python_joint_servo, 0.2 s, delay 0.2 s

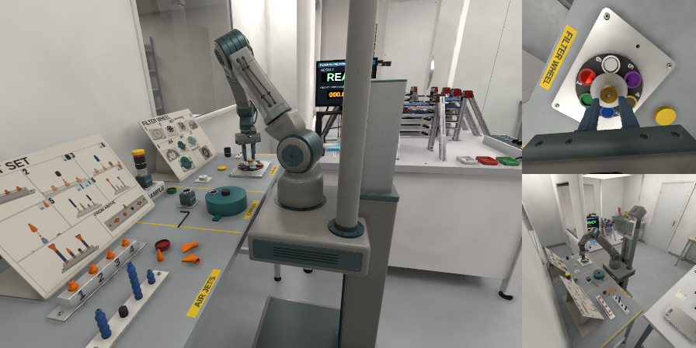R joints 15 35 -47 113 35 47 -32, 347 -363 57, 0 0 -100, 76 65 0, 30. Torso joints 513. Base. Camera -35 757 420, 26 -90 -35, -96 -26 -5
arm.servo_j([0.268, 0.619, -0.815, 1.969, 0.618, 0.814, -0.566])
arm.gripper.move(0.030)
torso.move(0.513)
base.move(0.000, 0.000, 0.000)

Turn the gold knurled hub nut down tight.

arm.servo_j([0.230, 0.563, -0.827, 2.067, 0.603, 0.760, -0.568])
base.move(0.000, 0.000, -0.001)
